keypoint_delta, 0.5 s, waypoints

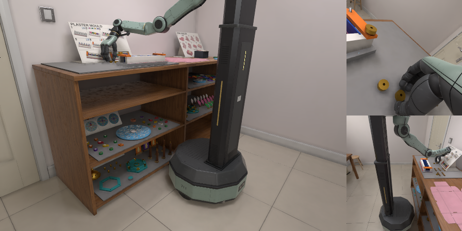R -450 127 1497, 0 100 0, -52 0 -85, 36, tips 19 29 149, 31 84 150, 8 84 150, -14 49 80. Base. Camera 1045, 1 35 94, 100 -2 0

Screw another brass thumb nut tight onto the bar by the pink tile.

R500508500497501496502501504t500500500i500501500m501499500r500500499 B500500500
